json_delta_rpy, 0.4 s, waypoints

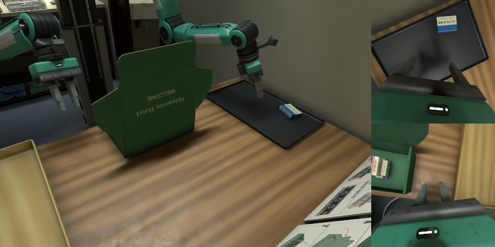R 456 -210 911, 47 0 -88, 31 -94 17, 30. L 609 402 860, 22 33 -92, 84 -54 0, 90. Base. Camera 1086 -279 1279, -64 48 -61, 58 81 4

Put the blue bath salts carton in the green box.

{"right": {"position": {"x": -0.7, "y": 0.3, "z": 0.3}}, "left": {"position": {"x": 107.3, "y": 106.9, "z": -31.2}, "rotation": {"roll": 0.5, "pitch": -0.2, "yaw": 14.4}}}
